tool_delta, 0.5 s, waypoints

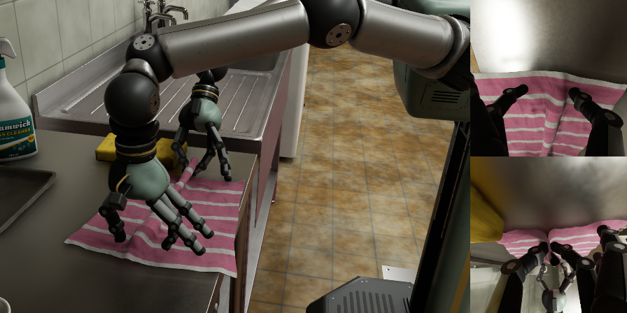R -74 489 920, -14 75 -64, 98 0 -22, 0, tips 0 -7 146, 23 78 145, 0 9 148, -23 78 145. L -130 483 660, 3 100 -2, -97 3 24, 62, tips 0 40 145, 23 -103 129, 0 -39 147, -23 -103 129. Camera 529, 2 45 89, 100 -4 0

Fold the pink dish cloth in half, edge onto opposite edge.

R500501499t500515493i500500500m500479490r500500500 L501503533499500501501t500500500i500500500m500500500r500500500
